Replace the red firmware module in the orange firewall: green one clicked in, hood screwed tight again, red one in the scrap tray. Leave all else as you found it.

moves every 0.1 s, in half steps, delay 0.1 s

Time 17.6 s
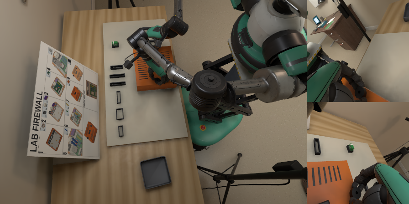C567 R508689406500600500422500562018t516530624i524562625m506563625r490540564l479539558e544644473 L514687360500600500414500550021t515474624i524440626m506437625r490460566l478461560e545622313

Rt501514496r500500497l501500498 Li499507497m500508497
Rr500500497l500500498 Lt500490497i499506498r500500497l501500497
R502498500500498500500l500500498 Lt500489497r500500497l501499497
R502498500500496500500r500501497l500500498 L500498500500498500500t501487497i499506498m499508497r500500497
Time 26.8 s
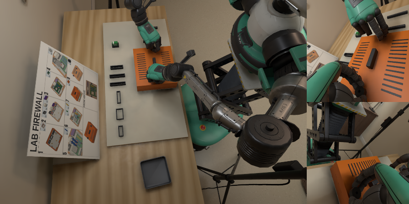C567 R508688406500600499577500436017t517531624i524563625m506563625r490543556l478542551e544626476 L513687360501600500585499447016t517470624i524439625m507437626r490457556l478458551e568607274

R503500496504394501500 L503498496498394502500e448502561
R502500498504386501500e466492422 L503498496498386502500
R502500498504384501500 L503498496498386500500
R503500496504386501500e481474442 L502498498498386500500t498485495e448516589
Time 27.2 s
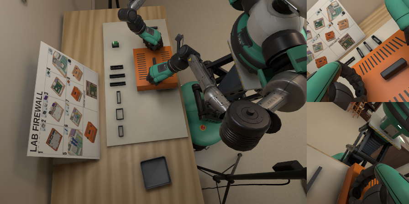C567 R508688406500600499600500504017t516530624i524562625m506563624r490543556l478542551e536625462 L513687360500600501598500519017t517470625i524440625m507438626r490457556l478458551e558608285

R503500496504394501500t498511497i499495499m500496499e487462453 L504498499498396500500t498488496i499507498m499509496
R502500498504434501500t499504499i500498500m500499500 L504498499496436499500t499496499i500502499m500503499
Rt500499500i500501500m500501500 L504498499498480500500t501500500i500499500m500499500
R504500499502500502500t500498500m500501500 Lt500501500i500498500m500498500
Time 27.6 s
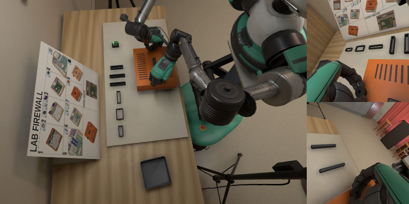C567 R508688406501600499574500567018t517530624i524563625m506563625r490543556l478542551e533619453 L513687360500600500564500577017t517471624i524440625m507438626r490457556l478458551e549612300

R502500498502512502500t499498500i500502500m500502500 L502498498500512500500t500501500i499498500m500498500
R502500500500548500500t499498500i500502500m500503500 L502500500500550500500t499502500i499498500m500498500
R500500500500588500500t499495500i500506500m500506500r500499501l500499501e508516530 L502500500500590500500t499505500i500494500m500494500r500501501l500501501
R500500502500608500500t499494500i499507500m500506500r500499502l500500503 L502498500502610500500t498508500i500490500m500491499r500501502l501502503e547482416
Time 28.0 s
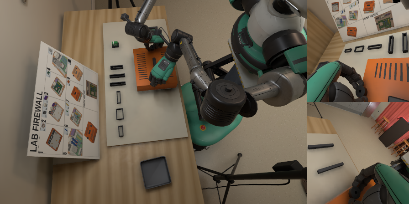C567 R508688405500600500583500556023t516527624i524565625m506565625r490543556l478542551e533621454 L514687360500600500574500568022t518473625i524436625m507435626r490457556l478458551e551611298

R500498502500612500500m501505500r500498506l501498505 L502498500502616500500t498505500m499493499r500502506l501502505
R500498502500614500500i500502500r500499504l501499503e529504571 L502498500502616500500t498502500i500496500m499497499r500501504e562490414
R500500502498612500500r500499507l501498504 L502498500502612500500r500503504
R500498502498598500500r500499505e541498575 L502496500502600500500i500501500r500502503l500500502
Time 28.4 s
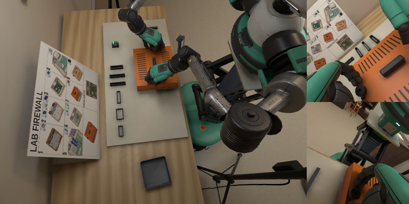C567 R508688405500600500598500479035t515522624i523572625m506572625r490541561l478540555e537623465 L514687360501600499600499494037t516479625i524427625m506427625r490459561l479461555e561608281

R502498502498584500500r500499503l501499503 L502498500504586503500r500501503
R500498502500576500500r500500502l500500502e524500540 L500498500504578503500r500500502l500500502e519470493
R500500502500570500500r500500501 L498496498504570503500r500500502l500500502
R500498502498566502500 L494494499502564502500r500499502e504514490
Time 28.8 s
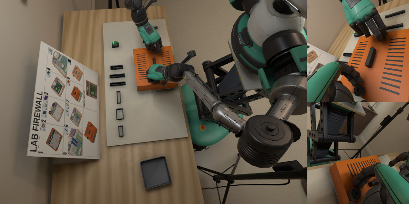C567 R508688405501600501566500425035t515522624i524572625m507572625r490540565l479539559e545623478 L514687360501600499575499434037t515479625i524428625m506427625r490461564l479461558e568605274

R502500502498562502500 L496498499502560500500
R502498500498564502500 L498500498502564500500
R502498500500572502500e541486539 L498500498500572500500
R500498502500578500500 L500502500500580500500
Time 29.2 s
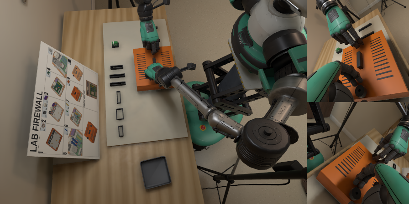C567 R508688405500600500523500403035t515522624i524572625m507572625r490540566l478539559e553622488 L514687360500600499537499407037t515479625i524428625m506427625r490460566l478461559e568611273

R500500502498580500500 L502500502502582500500
R500498500498578500500 L500498502502578500500e466530535
R504498499500574500500 L500500500500576500500
R504498499500574500500e517504511 L500500500500576500500e459512552
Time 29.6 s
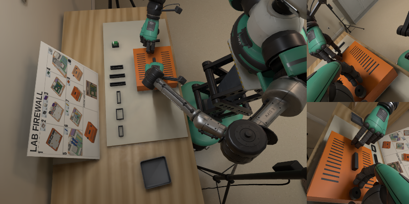C567 R508688406500600500466500406035t515522624i524572625m507572625r490540566l478539559e561619494 L514687360500600500481500402037t515479625i524428625m506427625r490460566l478461559e562621277

R502500498500578500500e509526509 L500502500500578500500
R498500500500582500500e498540502 L500500500500580500500
R498500500500592502500 L500502500498590500500
R498498500500604502500 L498500500498604502500e460500587
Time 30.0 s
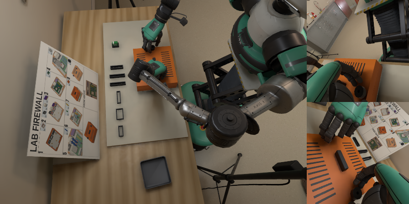C567 R509688405501600500421501438035t515522624i524572625m507572625r490540566l478539559e563623496 L514687360500600501430501428037t515479625i524428625m506427625r490460566l478461559e554624289

R498498500500612502500 L500500500498612502500
R498498500500614500500t500501500i500498500m500499500 L498498500498612502500t500497500i500502500m500501500e473490583
R498500498500614500500t500505500i500495500m500496500 L498500500498612502500t500494500i500505500m500505500
R500500500502610498500i500495500 L498498500498610502500i500505500e487482559
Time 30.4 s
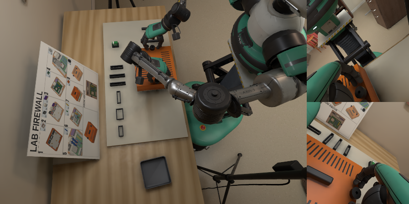C567 R508688406500600499401500512035t515522624i524572625m507572625r490540566l478539559e551626486 L514687360500600501400500498036t515479625i524428625m506428625r490460566l478461559e547624306

R502500500502576498500t500504500i500495500m500496500 L500498500498576502500t500495500i500505500m500505500
R502500498504534499500t500504500i500495500m500496500 L500498498496532501500t500495500i500505500m500505500
Ri500495500m500496500 Lt500495500i500505500m500505500
Rt500504500i500495500m500496500 L500500500t500500499i500506500m500505500
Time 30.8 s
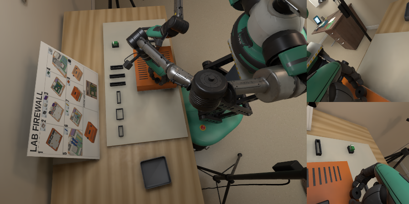C567 R508688405499600499422500562024t515527624i524565625m507567625r490540566l478539559e542629473 L514687360500600501414500550023t515473625i524435626m506434625r490460566l478461559e545622314

Rt500504500i500499500m500501500 Lt500500499i500506500m500505500
Rt500499500i500498500m499500500 Lt500498500i500502500m500501500
R502498500500498500500t500505499i499496499m500497499r500500499 Lt501490499i499502499m500502499r500500499
R500500500500494500500t501511497i498492498m500493498r500500497l501500497 L500500500500494500500t501483496i499504498m500505497r500500497l501500498
